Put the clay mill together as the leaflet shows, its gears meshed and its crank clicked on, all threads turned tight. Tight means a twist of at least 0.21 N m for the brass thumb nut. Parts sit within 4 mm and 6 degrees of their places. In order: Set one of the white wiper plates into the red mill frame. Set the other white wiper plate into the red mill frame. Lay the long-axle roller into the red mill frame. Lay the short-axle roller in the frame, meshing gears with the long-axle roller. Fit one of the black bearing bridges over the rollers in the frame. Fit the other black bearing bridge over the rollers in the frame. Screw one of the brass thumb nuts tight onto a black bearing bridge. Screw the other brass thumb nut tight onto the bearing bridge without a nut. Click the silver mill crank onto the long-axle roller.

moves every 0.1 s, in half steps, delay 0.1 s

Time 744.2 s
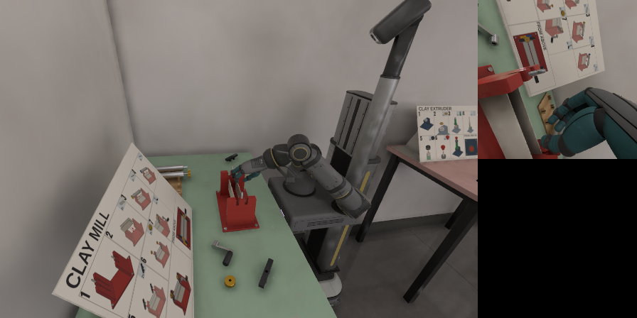C529 R508602404467585541407478470018t512524605i518555605m503555605e605619400

R436436536506466487500
R411448549508452484500
R396462558509444482500
R388480560509438482500e405346517
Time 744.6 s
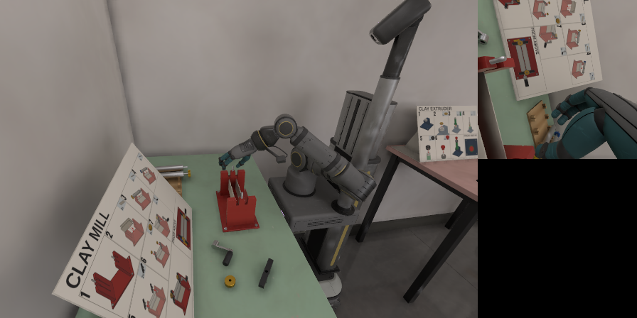C529 R499593408466586538412485455040t512513605i518566605m503566606e601599398

R386492563510436483500
R384504562509436485500
R385512561511436486500
R385520561510436487500e357412576
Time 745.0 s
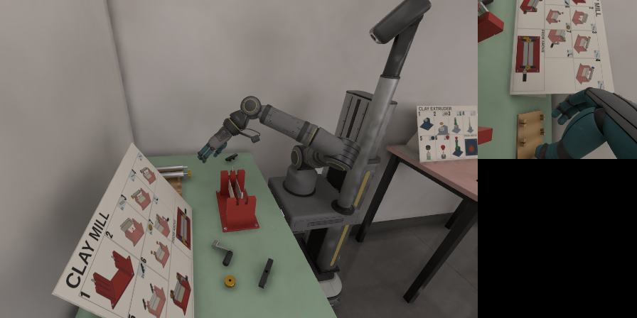C529 R478591420463588530436499423042t512512605i518566605m503566606e584574402

R387526562512434488500e350438584
R387532562512434491500e343468587
R387536562514434492500e339496589
R388546560514434492500e338528591
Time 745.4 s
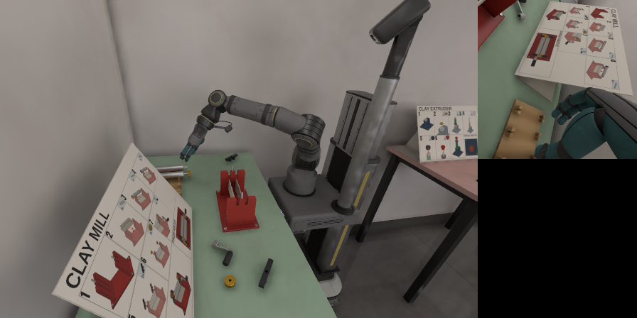C529 R459595429460589522469509405042t512512605i518566605m503566606e559561416

R388556560513436494500e341554597
R397570556512442496500e359570599
R410580550509450496500e383580599
R437580537507464497500e419570574
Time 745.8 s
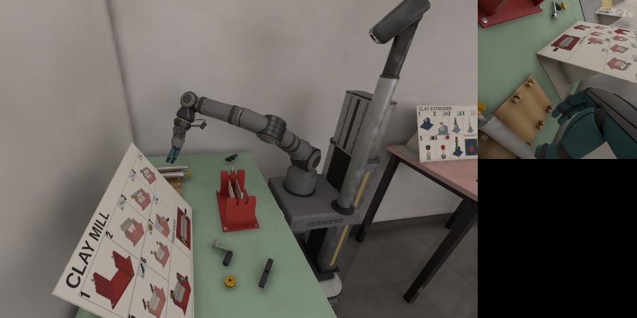C529 R441604439456589514505518402042t512512605i518566605m503566606e533568432

R462570524504476498500
R484548511
hold
hold
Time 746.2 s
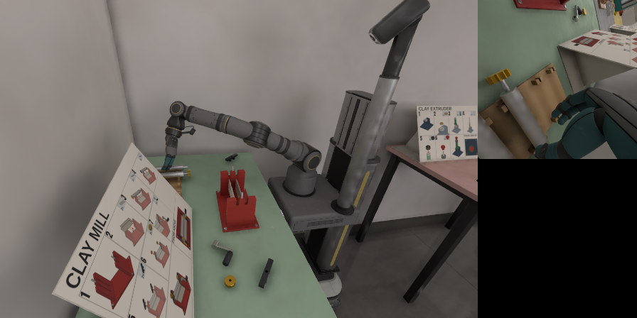C529 R434614443456589510518520404042t512512605i518566605m503566606e522578442

hold
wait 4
R503500499
hold
hold
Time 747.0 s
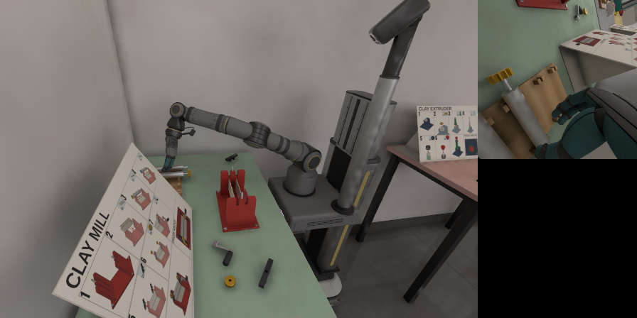C529 R434615443456589510518520404042t512512605i518566605m503566606e522578442

hold
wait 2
Re503486511
Re507476519
R499498502e509470527
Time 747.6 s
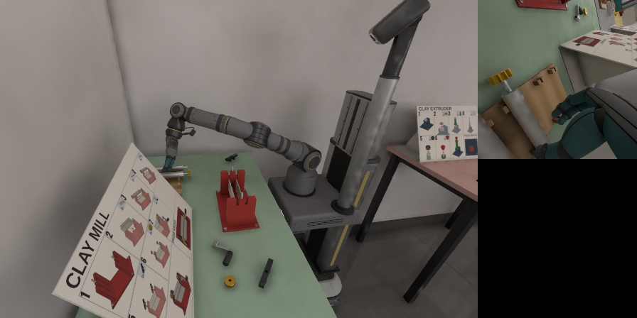C529 R434615442456589510518520404042t512512605i518566605m503566606e522577441

Re509472527
Re508476529
Re508478526
hold
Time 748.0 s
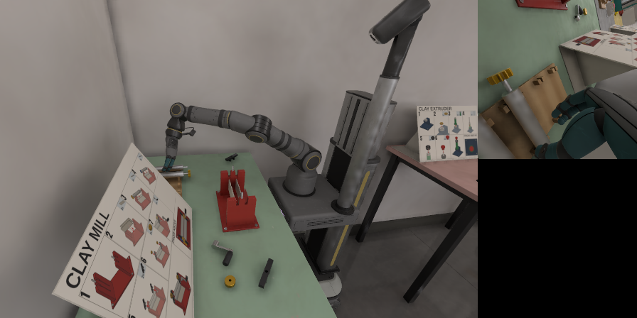C529 R434615443456589510518520404042t512512605i518566605m503566606e523573446

hold
hold
hold
R501512498
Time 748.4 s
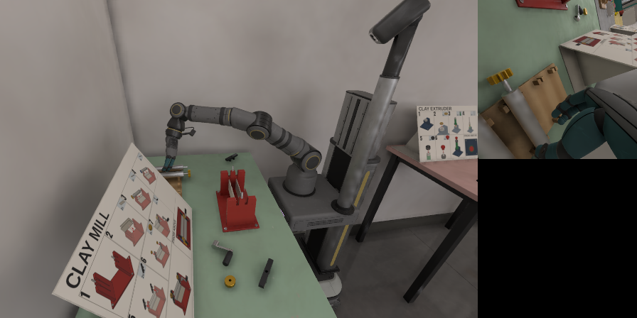C529 R434615442456589510518520404042t512512605i518566605m503566606e524571448

R501528498
R502544497
R501552498
R500550500
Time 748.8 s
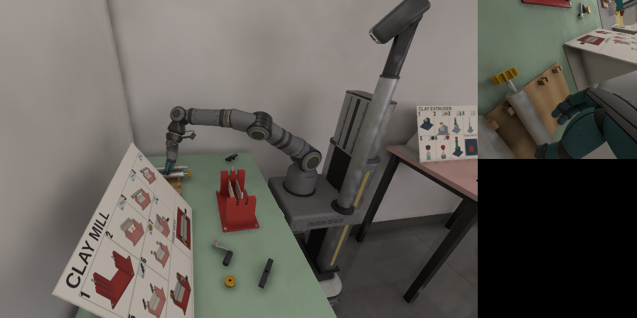C529 R434620442456589510518520404042t512512605i518566605m503566606e524571447

R502540501
R501524503
hold
hold
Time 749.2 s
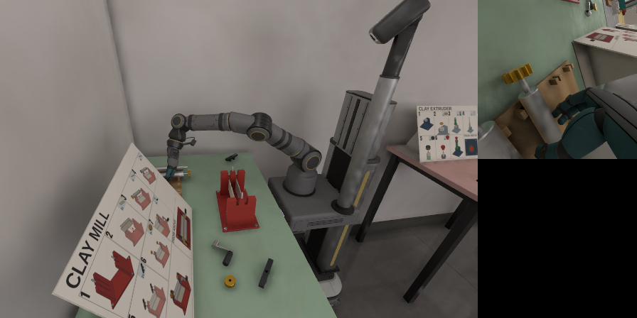C529 R435626442456589510518520404042t512512605i518566605m503566606e524572446

R500500500
hold
Rt500505500i500497500m500497500
Rt500507500i500495500m500494500
Rt500507500
Rt500506500i500495500m500494500
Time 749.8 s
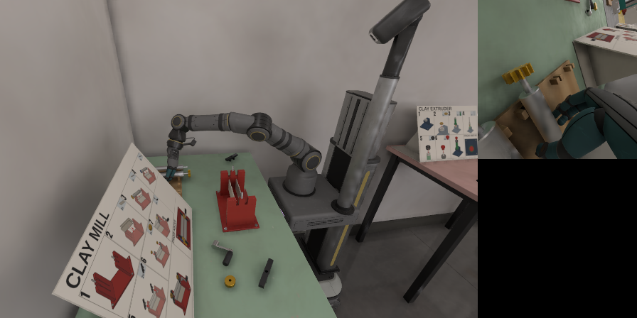C529 R435626442456589510518520404036t512515605i518564605m503564606e524572446

Rt500505500i500495500m500494500
Rt500505500i500495500m500494500
Rt500505500i500495500m500494500
Rt500500499i500495500m500499499
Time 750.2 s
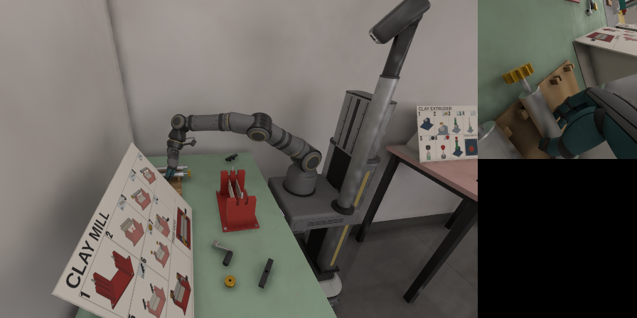C529 R435626442456589510518520404024t513521605i518558605m503557606e524572446

Ri500495500
Rt501508498i499498499m501496498
Rt502517496i499494498m501494499
Rt502525493i499489496m501491498
